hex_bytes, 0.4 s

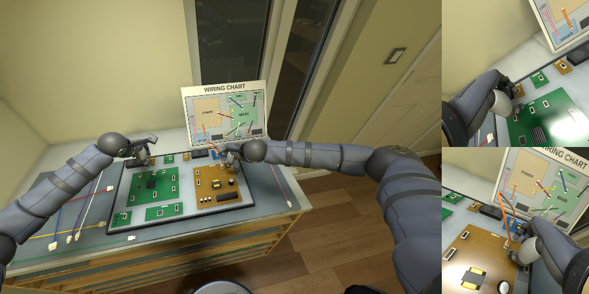R 20 547 446, -30 95 -1, -13 -3 99, 16, tips 15 25 124, 16 68 125, 7 44 68, -10 41 60, -22 41 54. L -296 526 439, 9 100 0, 23 -2 -97, 18, tips 15 -24 125, 15 -70 125, 6 -43 74, -10 -40 66, -22 -39 60. Base. Camera 625, 0 71 70, 100 0 0

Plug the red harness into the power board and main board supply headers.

8BF7905F88168917E8C9D7FE7DD7FF80082E8018017F482A8017F78308017F88283408C97FB7D95B77A2CF7800800800800800800800800800800800800800800800800800800
